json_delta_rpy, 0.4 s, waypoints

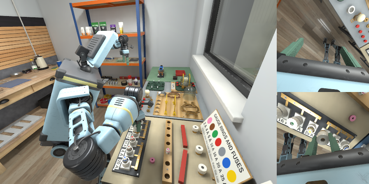R 318 -390 977, 0 -1 -100, 14 -99 1, 33. L 479 282 1157, 0 0 -100, 0 -100 0, 110. Base. Camera 164 -874 1461, 30 83 -47, 93 -37 -6

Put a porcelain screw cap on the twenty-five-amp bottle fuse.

{"right": {"position": {"x": 2.9, "y": 46.5, "z": -10.2}, "rotation": {"roll": 0.1, "pitch": 0.1, "yaw": 14.1}, "grip": 0.00}, "left": {"position": {"x": 0.0, "y": 0.1, "z": 0.0}}, "base": {"forward": -0.1, "left": 0.0, "turn_left": 0.0}}
